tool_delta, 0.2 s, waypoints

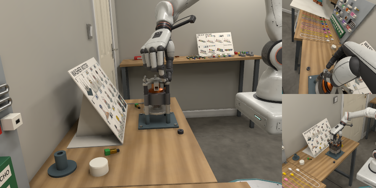R 88 169 832, 11 99 -11, -54 -3 -84, 6, tips 21 46 177, 22 86 178, 9 62 106, -14 57 94, -31 56 84. Base. Camera 1165, -2 27 96, 100 6 0

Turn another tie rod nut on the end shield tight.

R501501500499481477501t500500500i500501500m500500500l500500500 B500500501
